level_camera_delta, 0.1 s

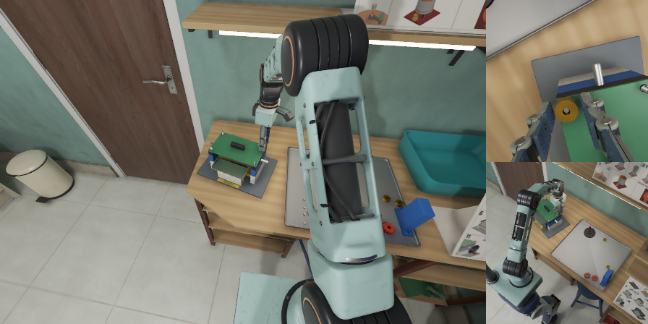R 85 581 585, 0 100 -1, -37 -1 -93, 36. Base. Camera 737, 0 77 64, 100 0 0

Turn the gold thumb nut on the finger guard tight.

R500500500500444501500 B500500500
